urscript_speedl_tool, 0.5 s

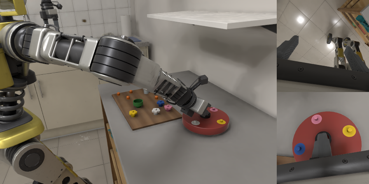R 224 398 684, 62 67 41, 55 0 -83, 0. L -509 127 1256, 0 100 0, 73 0 -69, 110. Base. Camera 450, -3 40 92, 100 7 0

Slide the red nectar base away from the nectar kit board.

speedl(in_tool([-0.079, 0.010, -0.085, -0.09, 0.00, 0.08]), a=5) # right
rq_move(255) # right
speedl(in_tool([0.000, 0.000, 0.000, 0.00, 0.00, 0.00]), a=5) # left
rq_move(0) # left
set_base([0.000, 0.000, 0.000])
